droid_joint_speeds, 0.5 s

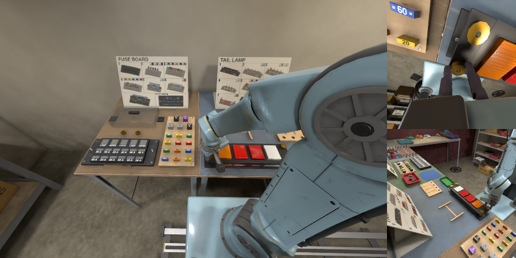R joints -45 2 -17 143 -9 42 -15, 296 129 73, -1 0 -100, 52 -85 0, 24. Torso joints 431. Base. Camera 18 186 575, 66 1 -76, 2 -100 0

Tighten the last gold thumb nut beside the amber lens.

[-0.47, 0.07, -0.54, -0.06, 0.09, 0.02, 1.84, 0.80, 0.000, 0.000, 0.000, 0.000]
